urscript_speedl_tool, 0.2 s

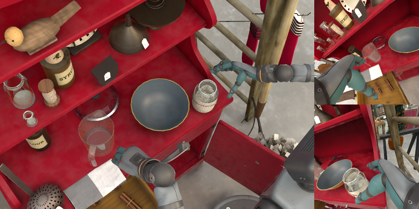R 280 1327 737, -70 62 -36, -45 0 89, 96, tips 15 -12 123, 21 106 124, 4 106 125, -13 107 122, -28 104 102. L -17 1193 375, 0 100 0, 71 0 -70, 96, tips 15 12 123, 21 -106 124, 4 -106 125, -13 -107 122, -28 -104 102. Camera 1446, 3 90 44, 100 -3 0

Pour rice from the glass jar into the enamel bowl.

speedl(in_tool([-0.004, 0.001, 0.037, 0.00, 0.00, 0.00]), a=5) # right
rq_move(4) # right
set_thumb([0.000, 0.050, 0.015]) # right
set_index([0.000, -0.025, 0.010]) # right
set_middle([0.000, -0.015, 0.005]) # right
set_ring([0.000, -0.015, 0.000]) # right
set_little([0.000, -0.010, 0.005]) # right
speedl(in_tool([0.000, 0.000, 0.000, 0.00, 0.00, 0.00]), a=5) # left
rq_move(0) # left
set_thumb([0.000, 0.000, 0.000]) # left
set_index([0.000, 0.000, 0.000]) # left
set_middle([0.000, 0.000, 0.000]) # left
set_ring([0.000, 0.000, 0.000]) # left
set_little([0.000, 0.000, 0.000]) # left
